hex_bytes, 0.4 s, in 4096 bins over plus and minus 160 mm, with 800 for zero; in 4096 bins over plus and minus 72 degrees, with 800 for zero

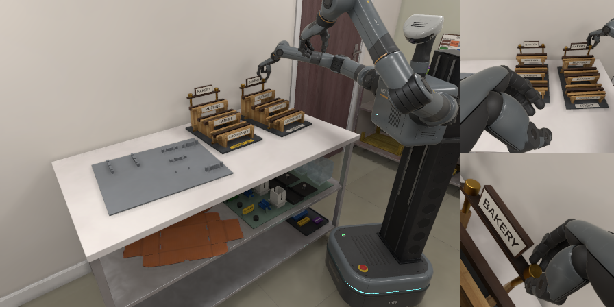R 201 509 1921, -3 100 2, -89 -3 46, 19, tips 17 31 123, 25 67 125, 6 66 125, -13 41 67. L 316 205 1161, 37 85 38, 82 -10 -57, 29, tips 17 -24 123, 26 -70 125, 6 -70 124, -15 -70 121. Base. Camera 728, -1 48 88, 100 3 0

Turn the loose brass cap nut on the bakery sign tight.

8148068178067D4CA4FF181089D7B97F47977DA8007A47D17FF8017C9800800800800800800B27800800800800800800800800800800800800800800800
